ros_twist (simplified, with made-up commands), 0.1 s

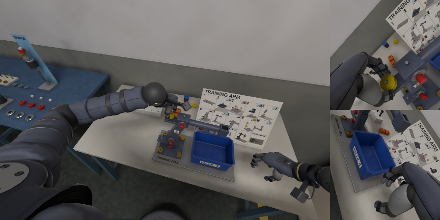R 431 -280 203, 0 0 -100, 71 71 0, 41, tips 15 18 124, 23 75 125, 6 75 126, -10 40 66, -21 39 60. L 516 138 306, -1 1 -100, -99 10 1, 32, tips 15 -21 124, 25 -68 126, 6 -68 125, -11 -43 55, -22 -42 51. Base. Head 19 48. Camera 124 26 790, 63 22 -75, 33 -94 0

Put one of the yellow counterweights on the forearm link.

right_twist: {linear: {x: 0.000, y: 0.000, z: 0.000}, angular: {x: 0.00, y: 0.00, z: 0.00}}
right_gripper: {position: 0.041}
right_thumb: {thumb_x: 0.000, thumb_y: 0.000, thumb_z: 0.000}
right_index: {index_x: 0.000, index_y: 0.000, index_z: 0.000}
right_middle: {middle_x: 0.000, middle_y: 0.000, middle_z: 0.000}
right_ring: {ring_x: 0.000, ring_y: 0.000, ring_z: 0.000}
right_little: {little_x: 0.000, little_y: 0.000, little_z: 0.000}
left_twist: {linear: {x: -0.001, y: 0.001, z: -0.045}, angular: {x: 0.00, y: 0.00, z: 0.00}}
left_gripper: {position: 0.017}
left_thumb: {thumb_x: 0.000, thumb_y: 0.000, thumb_z: 0.000}
left_index: {index_x: 0.000, index_y: 0.000, index_z: 0.000}
left_middle: {middle_x: 0.000, middle_y: 0.000, middle_z: 0.000}
left_ring: {ring_x: 0.000, ring_y: 0.000, ring_z: 0.000}
left_little: {little_x: 0.000, little_y: 0.000, little_z: 0.000}
cmd_vel: {linear: {x: 0.000, y: 0.000}, angular: {z: 0.00}}
head: {pan: 0.00, tilt: 0.00}
